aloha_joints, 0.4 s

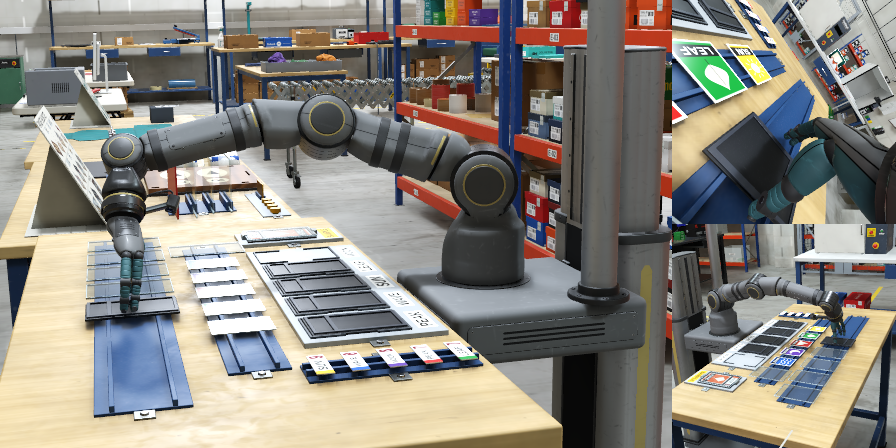R joints 20 64 27 42 14 76 -102, 616 16 26, 11 1 -99, 1 100 1, 81, tips 12 -11 103, 18 89 104, 3 90 105. Torso joints 499. Base. Camera 651 1489 423, -22 -95 -20, -97 23 -2
[0.348, 1.116, 0.476, 0.740, 0.246, 1.325, -1.785, 1.00, 0.012, -0.011, 0.103, 0.018, 0.089, 0.104, 0.003, 0.090, 0.105, 0.499, 0.000, 0.000, 0.000]

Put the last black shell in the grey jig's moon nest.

[0.354, 1.139, 0.475, 0.754, 0.249, 1.298, -1.797, 0.99, 0.013, -0.012, 0.103, 0.018, 0.090, 0.104, 0.003, 0.089, 0.105, 0.499, 0.000, 0.000, 0.000]
